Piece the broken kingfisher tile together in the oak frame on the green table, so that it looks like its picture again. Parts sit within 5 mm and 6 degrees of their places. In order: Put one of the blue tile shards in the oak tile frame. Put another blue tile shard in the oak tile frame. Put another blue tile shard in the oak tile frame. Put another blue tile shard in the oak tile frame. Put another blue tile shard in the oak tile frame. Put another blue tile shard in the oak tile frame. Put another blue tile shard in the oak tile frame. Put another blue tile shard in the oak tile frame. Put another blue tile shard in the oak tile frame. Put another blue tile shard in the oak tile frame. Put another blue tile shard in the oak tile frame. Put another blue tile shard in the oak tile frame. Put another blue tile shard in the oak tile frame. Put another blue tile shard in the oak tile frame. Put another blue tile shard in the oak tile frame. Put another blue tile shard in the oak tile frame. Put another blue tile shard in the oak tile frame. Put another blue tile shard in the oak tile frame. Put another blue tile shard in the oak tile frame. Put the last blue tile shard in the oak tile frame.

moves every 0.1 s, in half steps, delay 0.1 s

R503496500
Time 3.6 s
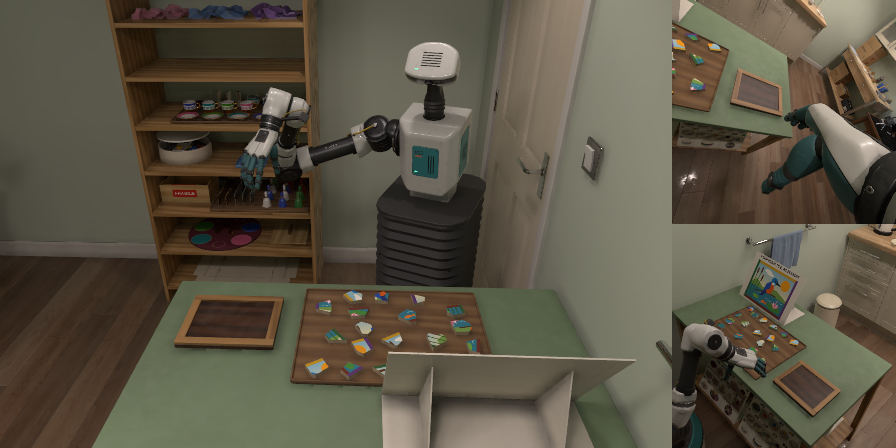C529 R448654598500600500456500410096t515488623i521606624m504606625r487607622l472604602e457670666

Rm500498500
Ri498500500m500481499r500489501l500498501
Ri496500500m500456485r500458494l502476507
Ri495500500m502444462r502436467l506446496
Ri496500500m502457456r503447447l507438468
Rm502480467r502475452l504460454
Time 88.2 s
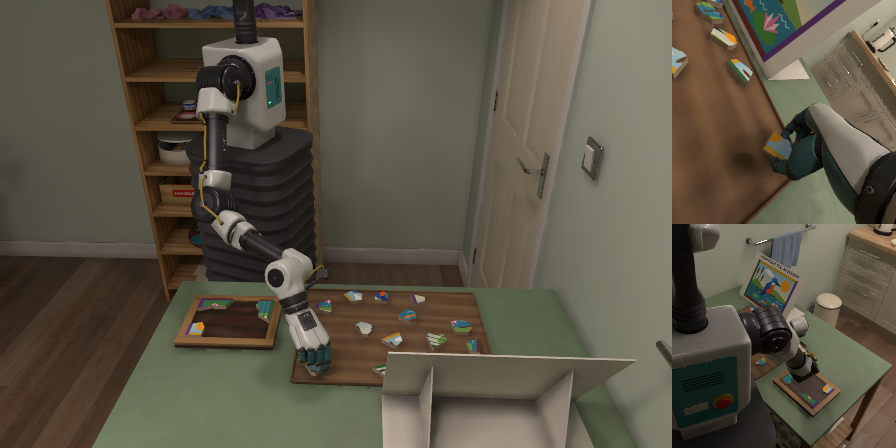C529 R488716476501600499556499417021t515521624i515570625m506544567r490541559l479540554e419654554

R497456503500496500500
R490468507500488500500
R480480513500478500500
R470482514500468500500
R464484517500462500500
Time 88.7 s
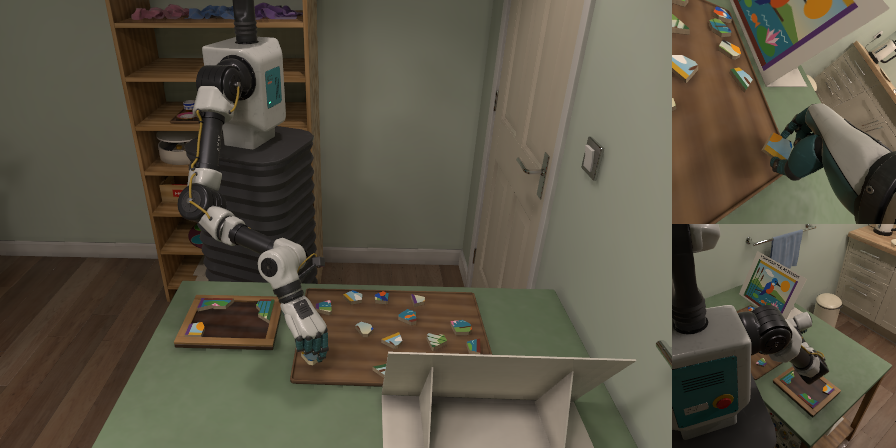C529 R485709478501600499567498426021t515521624i515570625m506544567r490541559l479540554e409650551

R463486518500458500500
R463488518500458500500
R463488518501458499500
R463490518501460499500
R463490518500460500500
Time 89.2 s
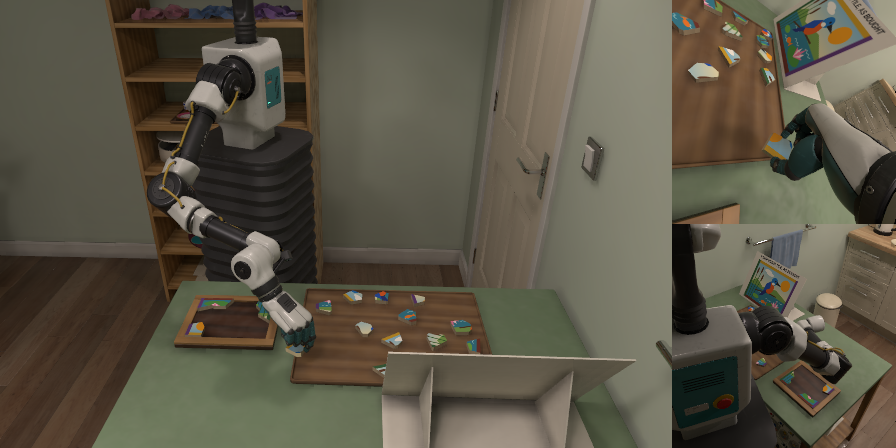C529 R475707482501600499589498454021t515521624i515570625m506544567r490541559l479540554e394638544

R464490517500460500500
R464490517500458500500
R464492517501458501500
R463494518501460501500
R463494518501460501500
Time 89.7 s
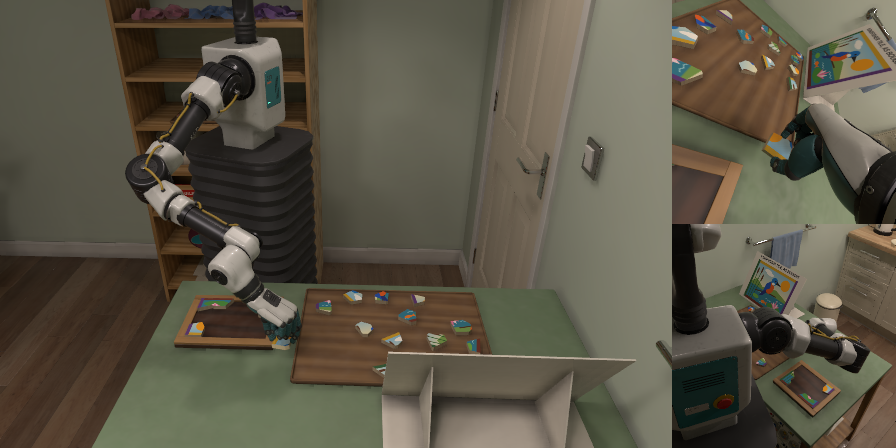C529 R467706485501600499599499483021t515521624i515570625m506544567r490541559l479540554e388626538

R463494518500458500500
R464494520501458499500
R464494520501458499500
R465494519501460501500
R463496518501458501500
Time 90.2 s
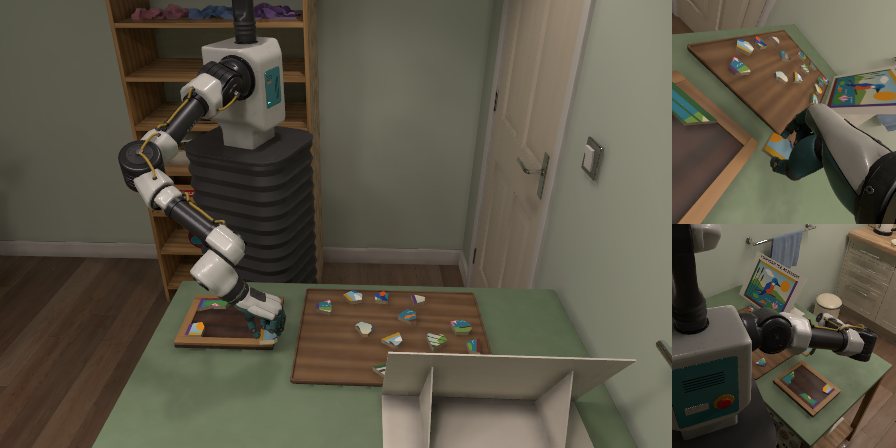C529 R457706490502600500598498522021t515521624i515570625m506544567r490541559l479540554e387615532

R463496518501458501500
R463498518500458500500
R464498520500460500500
R464498520500460500500
R464498520501458501500
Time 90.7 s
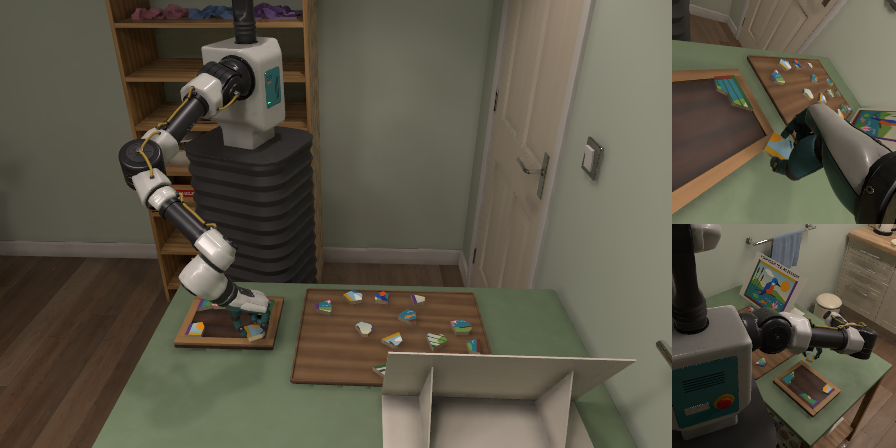C529 R448706494502600500584498554021t515521624i515570625m506544567r490541559l479540554e388615532

R463500518500460503500
R463500518500460503500
R463500518500460500500
R465500519500458500500
R464502520500458500500
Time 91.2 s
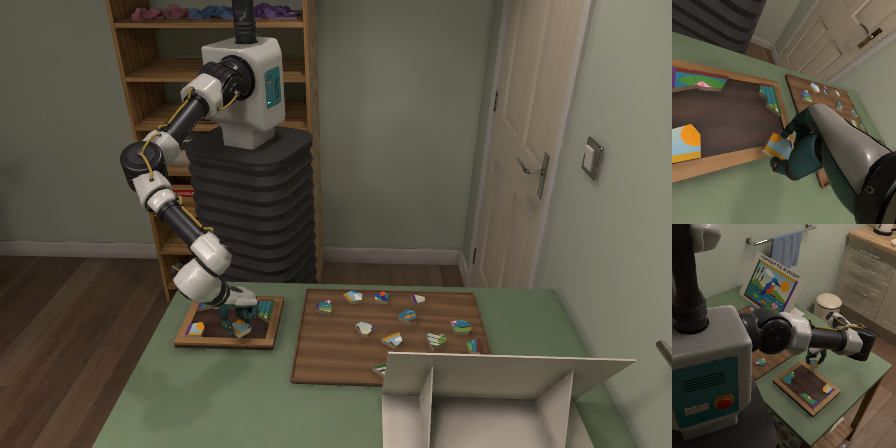C529 R439707498502600501560498580021t515521624i515570625m506544567r490541559l479540554e389617533

R463502518500460503500
R463504518501460501500
R464504520500460500500
R464504520500460500500
R463504518499458501500
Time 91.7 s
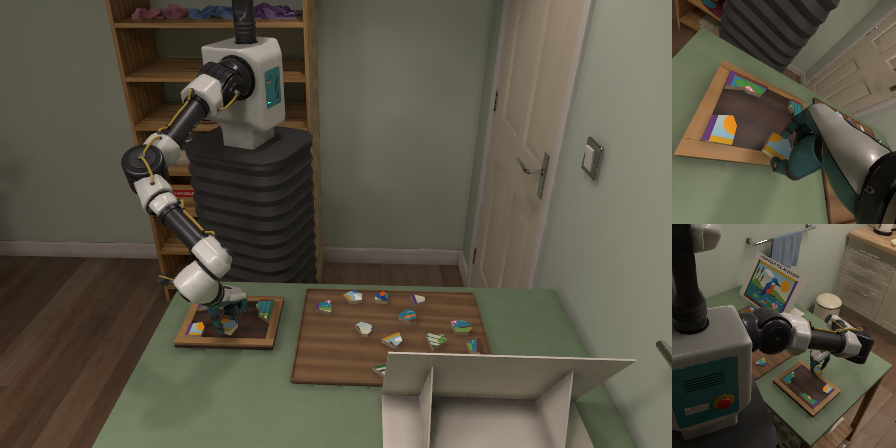C529 R430709502501600501532498595021t515521624i515570625m506544567r490541559l479540554e388619533

R465506519499460501500
R468506519501462501500
R470508517501466501500
R477508513500472500500
R483506511499480501500
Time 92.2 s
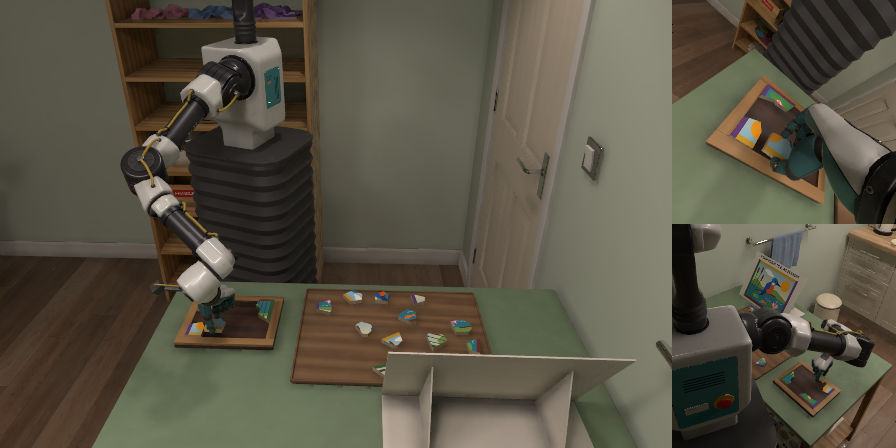C529 R421712506501600501498499600021t515521624i515570625m506544567r490541559l479540554e387621535

R490504507499488501500
hold
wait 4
R503496503
hold
hold
